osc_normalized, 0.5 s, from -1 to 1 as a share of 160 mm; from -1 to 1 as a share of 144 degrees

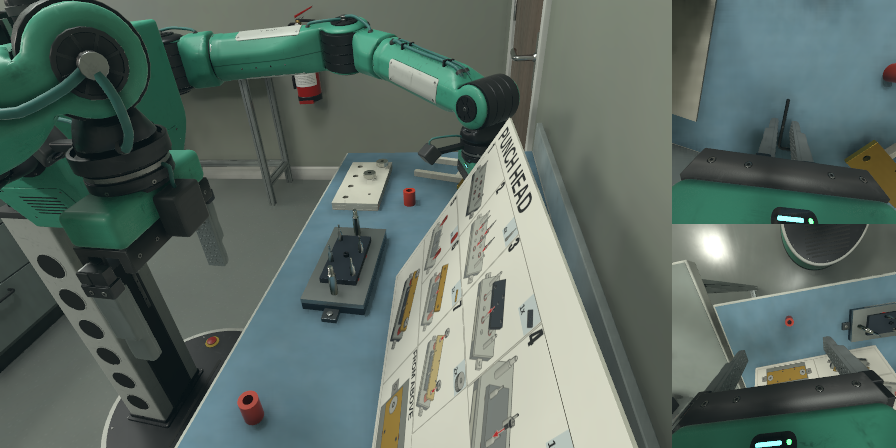R 467 -351 213, 0 0 -100, 0 100 0, 110. L 737 70 36, -1 0 -100, -28 96 1, 18. Base. Camera 708 -582 454, -29 79 -54, 96 26 -13

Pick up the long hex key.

[0.000, 0.000, 0.000, 0.000, 0.000, 0.000, -1.00, 0.005, 0.002, -0.029, 0.000, 0.000, 0.000, 0.68, 0.000, 0.000, 0.000]
